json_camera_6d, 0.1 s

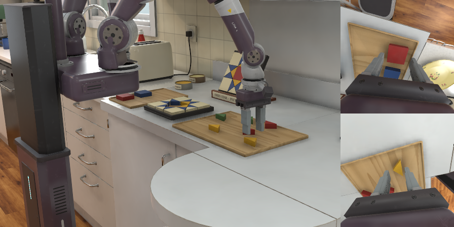R 251 44 1434, 4 96 27, -88 17 -45, 40. L -198 -114 2049, 4 96 27, -60 -19 77, 70. Base. Camera 499, -4 -96 -27
{"right": {"position": [0.251, 0.044, 1.434], "rotation": [0.477, 0.217, -0.852, -0.878, 0.165, -0.449], "gripper": 0.040}, "left": {"position": [-0.198, -0.114, 2.049], "rotation": [-0.796, 0.198, -0.572, -0.604, -0.192, 0.774], "gripper": 0.070}, "base": [0.000, 0.000, 0.000]}

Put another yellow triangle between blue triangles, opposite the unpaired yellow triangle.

{"right": {"position": [0.251, 0.047, 1.435], "rotation": [0.477, 0.218, -0.852, -0.878, 0.165, -0.449], "gripper": 0.040}, "left": {"position": [-0.198, -0.114, 2.049], "rotation": [-0.796, 0.198, -0.572, -0.604, -0.191, 0.774], "gripper": 0.070}, "base": [0.000, 0.000, 0.000]}
